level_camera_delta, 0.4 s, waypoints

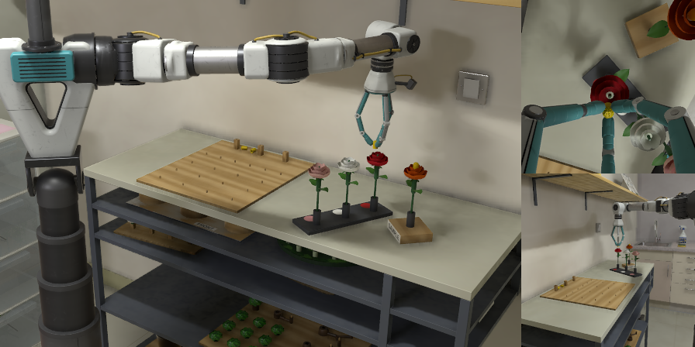R 324 708 1924, 0 100 0, -69 0 -72, 10, tips 0 -11 199, 9 5 199, -10 6 199. Base. Camera 927, 0 39 92, 100 -1 0

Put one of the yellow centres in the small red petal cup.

R500502501500500500490t500507498i489493496m511494496 B500500500
